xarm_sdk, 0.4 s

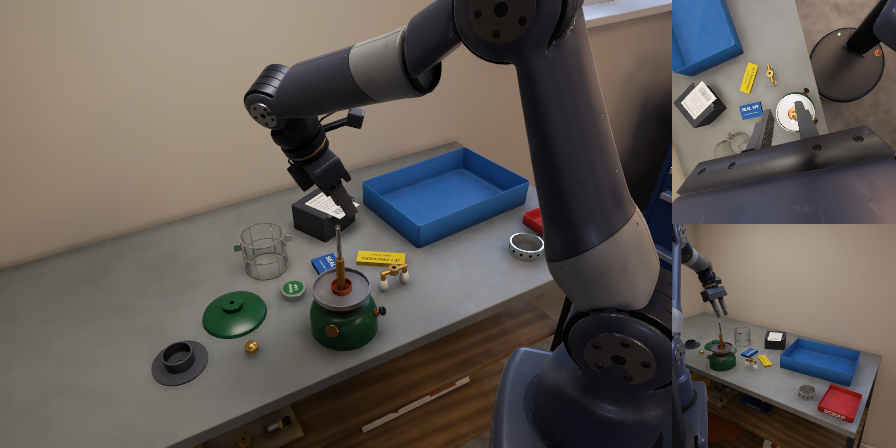R 452 -196 280, -30 -29 -91, -69 73 0, 32. Base. Camera 231 449 710, 28 -77 -57, -95 -31 -6
arm.set_servo_cartesian([451.6, -196.1, 279.6, -179.9, -24.9, -136.6])
arm.set_gripper_position(250)
base.move(0.0, 0.0, 0.0)

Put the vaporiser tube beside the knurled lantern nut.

arm.set_servo_cartesian([461.1, -180.2, 271.9, -179.8, -28.0, -136.5])
base.move(0.1, 0.2, 0.0)
